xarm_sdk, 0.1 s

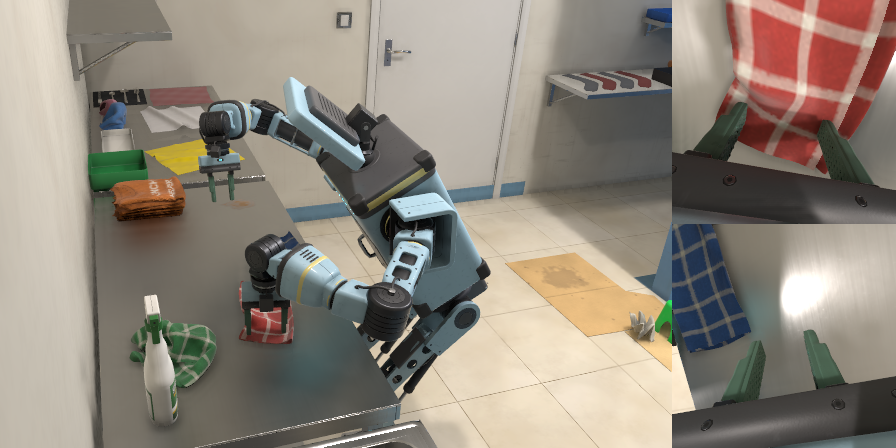R 497 -145 1058, -1 33 -94, 100 2 0, 40. L 470 308 916, 0 0 -100, -98 18 0, 72. Base. Camera 737 1601 1887, -28 -84 -46, -95 30 3
right.set_servo_cartesian([496.6, -145.4, 1058.3, -179.8, -19.6, 91.3])
right.set_gripper_position(310)
left.set_servo_cartesian([470.3, 308.5, 916.1, -179.8, 0.1, -100.5])
left.set_gripper_position(556)
base.move(0.0, 0.0, 0.0)

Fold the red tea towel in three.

right.set_servo_cartesian([496.8, -145.2, 1058.3, -179.8, -19.5, 91.3])
left.set_servo_cartesian([461.3, 334.8, 915.1, -179.9, 0.3, -102.2])
base.move(-0.1, 0.1, 0.0)
